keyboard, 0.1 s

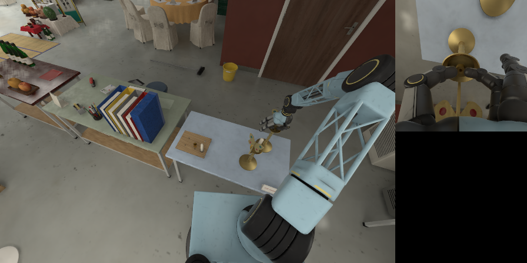R 567 891 677, 2 100 6, -98 1 21, 12, tips 0 -20 158, 30 95 177, 0 16 160, -30 96 176. Base. Camera 1133, 0 81 59, 100 0 0

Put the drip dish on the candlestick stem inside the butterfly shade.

> f2 x12
